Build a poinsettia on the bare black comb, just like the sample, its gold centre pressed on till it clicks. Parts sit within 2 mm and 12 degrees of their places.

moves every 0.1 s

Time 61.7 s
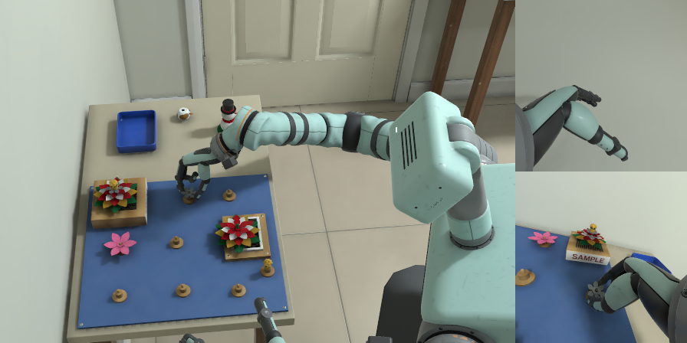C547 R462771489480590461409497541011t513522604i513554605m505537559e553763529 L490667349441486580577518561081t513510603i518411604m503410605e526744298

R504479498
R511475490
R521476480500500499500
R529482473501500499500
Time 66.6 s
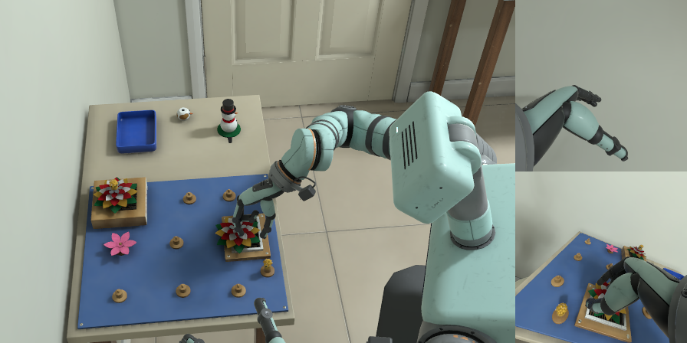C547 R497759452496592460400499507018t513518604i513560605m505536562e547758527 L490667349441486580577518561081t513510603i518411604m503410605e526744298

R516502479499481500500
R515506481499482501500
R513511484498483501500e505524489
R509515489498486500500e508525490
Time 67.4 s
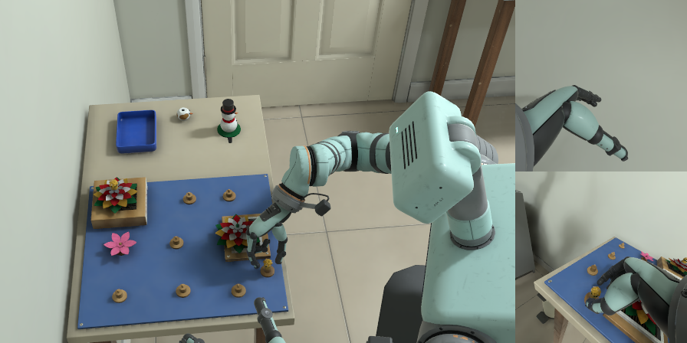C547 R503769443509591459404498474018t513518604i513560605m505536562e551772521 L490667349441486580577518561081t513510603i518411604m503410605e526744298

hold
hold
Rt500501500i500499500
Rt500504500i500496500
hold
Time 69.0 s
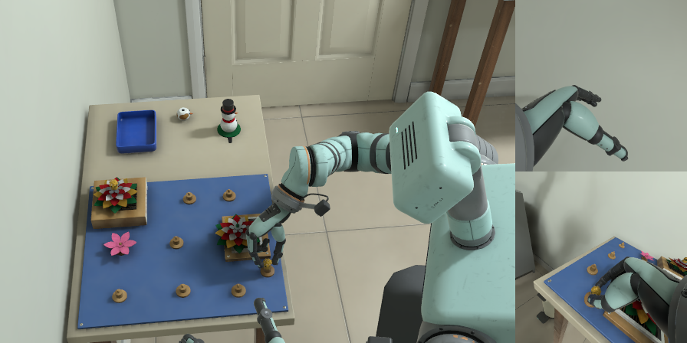C547 R503769443509591459404498474007t513525604i513552605m505537560e552772521 L489667349441486580577518561081t513510603i518411604m503410605e526744298

R501492500
R500484502
R498477505
R491476515
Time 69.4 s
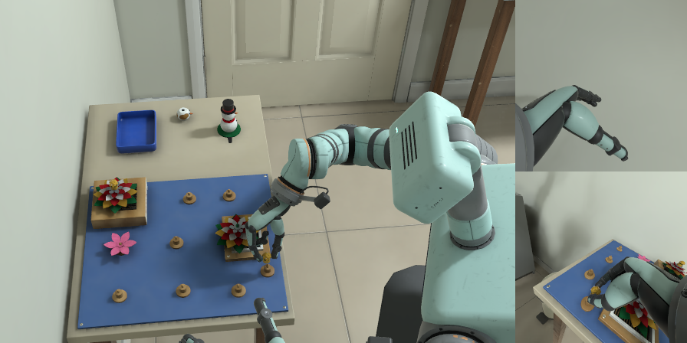C547 R502763444509591459404498474007t513525605i513552605m505537559e549767523 L489667349441486580577518561081t513510603i518411604m503410605e526744298

R483478525e499487508
R478485531e503494507
R477494533e505500506
R481499528e505502504
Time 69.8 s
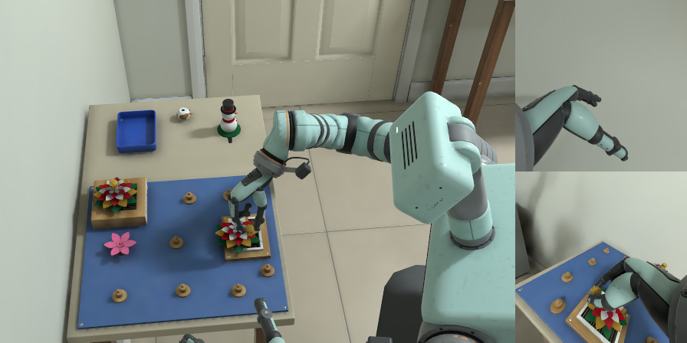C547 R493757457509591459404498474007t513525605i513552605m505537559e550763527 L489667349441486580577518561081t513510603i518411604m503410605e526744298

R486500521e503502501
R492499513
R497500506
hold
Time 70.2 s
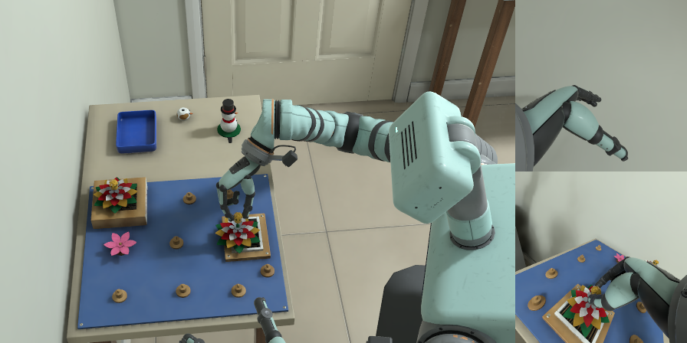C547 R488758463509591459404498474007t513525605i513552605m505537559e551763527 L490667349441486580577518561081t513510603i518411604m503410605e526744298

hold
hold
R501501500501501500500
R501504500
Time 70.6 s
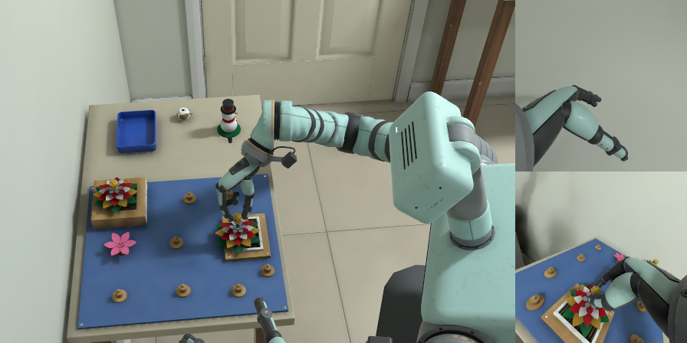C547 R488759463509591460403498474007t513525605i513552605m505537559e551763527 L490667349441486580577518561081t513510603i518411604m503410605e526744298

R502506500
R502508501
R501506501
R501503500
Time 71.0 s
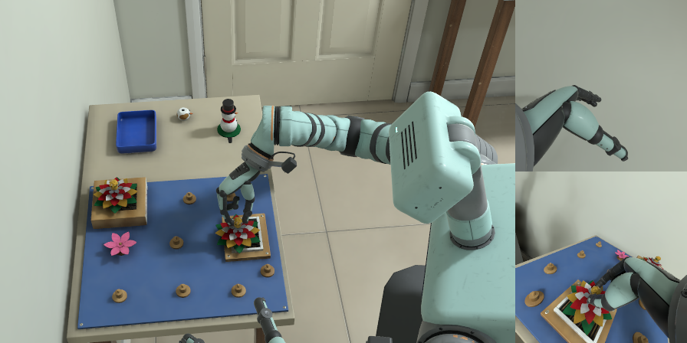C547 R488762463509591460403498475007t513525605i513552605m505537559e552766527 L489667349441486580577518561081t513510603i518411604m503410605e526744298

R501501500
hold
hold
Rt500502500i500499500
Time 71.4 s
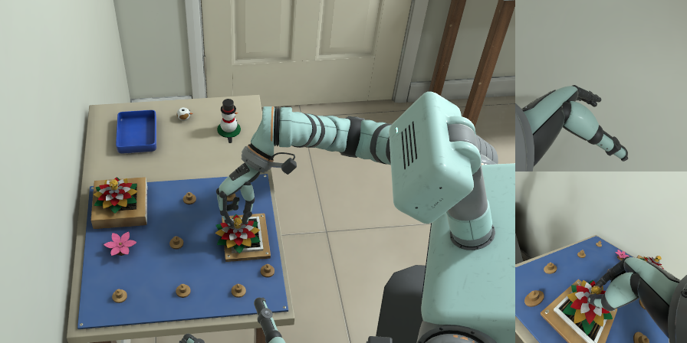C547 R488762463509591460403498475007t513525605i513552605m505537559e552766527 L490667349441486580577518561081t513510603i518411604m503410605e526744298

Rt500499500i500499500
Ri500501500
Rt500498500i500502500
Rt500498500i500503500
Rt500498500
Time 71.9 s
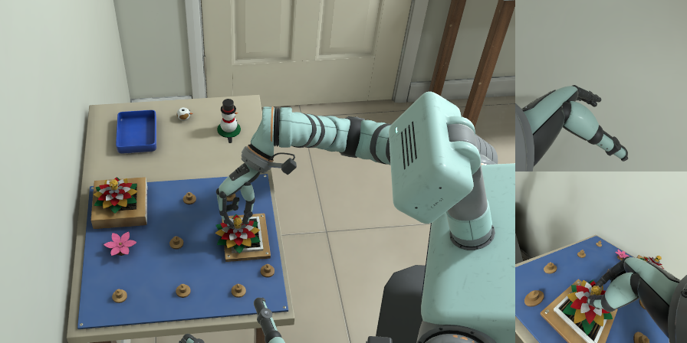C547 R488762463509591460403498475011t513523605i513555605m505537558e552766527 L489667349441486580577518561081t513510603i518411604m503410605e526744298

Rm500500502
hold
R501498500503500501500
R501497499508500502500m500500502
R502495499512500503500
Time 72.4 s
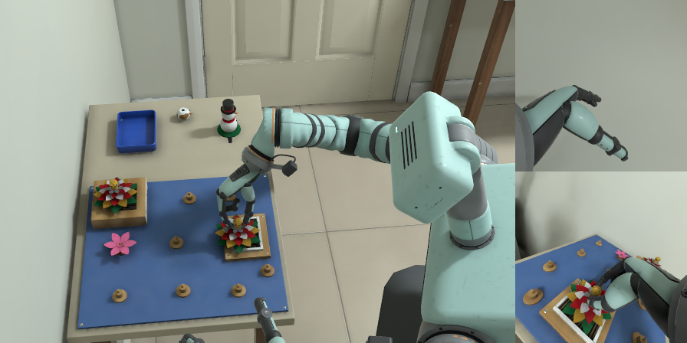C547 R488762463508593465403498474012t513522605i513556605m505536561e551764527 L489667349441486580577518561081t513510603i518411604m503410605e526744298

R502495498515500504500
R502495498516500503500m500500501e486485497
R502495498515500503500e486484495
R501496498514500503500e488485496
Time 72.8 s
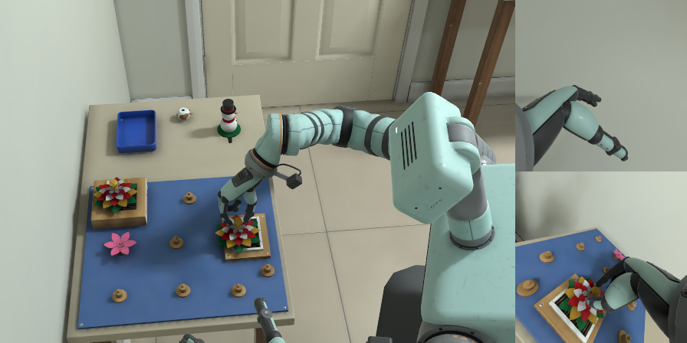C547 R488761463503599487403499474012t513522605i513556605m506536562e546756527 L489667349441486579577518561081t513510603i518411604m503410605e526744298

R501496499512500503500
R502497499508500502500
hold
hold
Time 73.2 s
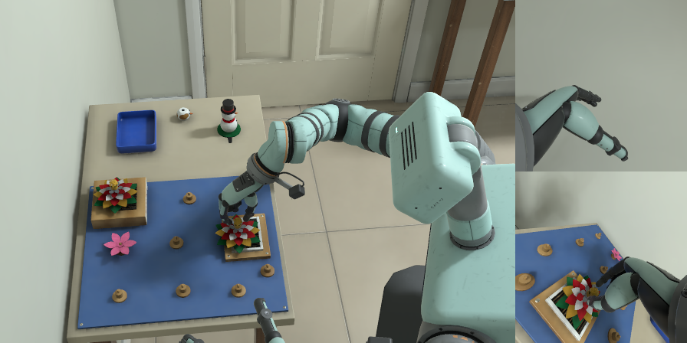C547 R488760462500600500403500474012t513522605i513556605m506536562e543752526 L489667349441486580577518561081t513510603i518411604m503410605e526744298

Rt500504500i499497500
Rt500506500i500495500
Rt500506500i500495500
Rt500506500i501494500
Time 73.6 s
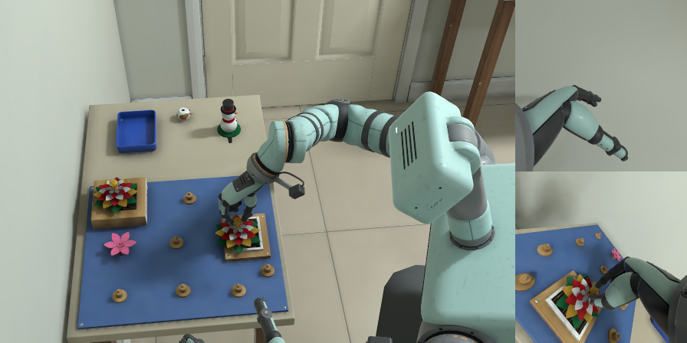C547 R488760462500600500403500474006t513526605i513553606m506536562e543752526 L489667349441486580577518561081t513510603i518411604m503410605e526744298

Rt501507498i501494498
Rt501508497i501492497m500500499
Rt500509497i501491497m500500498
R501502501t500507498
